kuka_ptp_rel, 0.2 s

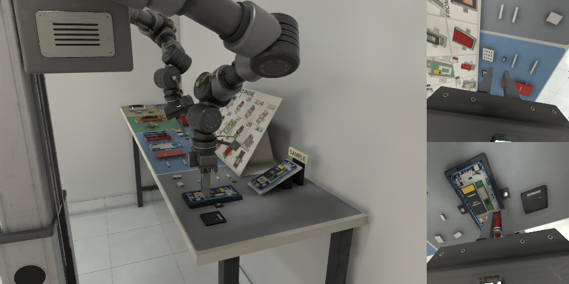R joints 70 -10 -122 97 -63 -23 20, 315 17 43, 0 0 -100, -6 -100 0, 15. L joints 75 58 -123 136 -54 -57 -114, 338 348 133, 35 5 -94, -94 1 -35, 22. Torso joints 936. Base. Camera 106 -773 430, 27 92 -29, 96 -28 0

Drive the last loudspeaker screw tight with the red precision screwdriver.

R: PTP_REL {A1 -0.33, A2 -0.24, A3 0.18, A4 -0.47, A5 -0.64, A6 -0.16, A7 -25.33}
R: GRIP(0.4)
L: PTP_REL {A1 -0.28, A2 -0.02, A3 0.08, A4 -0.16, A5 0.25, A6 -0.14, A7 -0.28}
SET_torso({t1 1.3})
